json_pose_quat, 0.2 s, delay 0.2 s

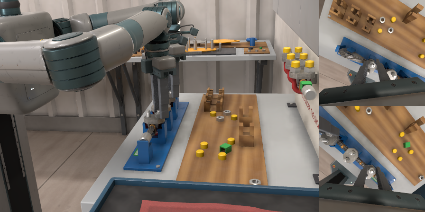R 544 -64 92, 0 0 -100, 63 -77 0, 32. L 533 125 92, 0 0 -100, 63 -77 0, 32. Camera 818 -1006 447, -27 91 -33, 96 26 -6
{"right": {"position": [0.544, -0.064, 0.092], "rotation": [0.002, 0.942, 0.336, -0.001], "gripper": 0.032}, "left": {"position": [0.533, 0.125, 0.092], "rotation": [0.001, -0.942, -0.336, -0.002], "gripper": 0.032}}

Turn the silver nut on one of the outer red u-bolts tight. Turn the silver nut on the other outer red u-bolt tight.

{"right": {"position": [0.544, -0.063, 0.091], "rotation": [0.001, 0.900, 0.437, -0.002], "gripper": 0.000}, "left": {"position": [0.532, 0.126, 0.092], "rotation": [-0.002, -0.900, -0.436, -0.003], "gripper": 0.000}}
